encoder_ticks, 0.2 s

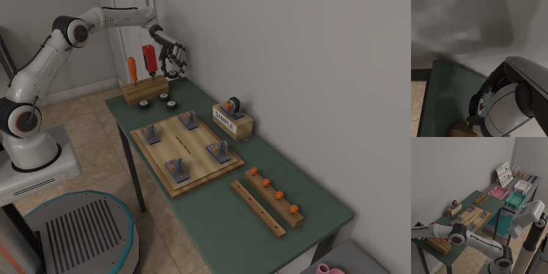R joints -28 51 52 -89 116 18, 700 137 65, -40 -51 -76, 79 -62 0, 25, tips 21 35 176, 21 100 178, 9 64 89, -14 60 80, -31 60 72. Torso joints 356. Base. Camera 202 -1008 665, 39 68 -62, 85 -52 -3
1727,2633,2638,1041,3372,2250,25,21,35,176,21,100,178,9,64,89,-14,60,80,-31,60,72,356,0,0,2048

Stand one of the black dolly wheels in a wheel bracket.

1758,2533,2739,1150,3245,2385,10,23,59,170,24,77,173,9,64,89,-14,60,80,-30,59,73,356,0,0,2048
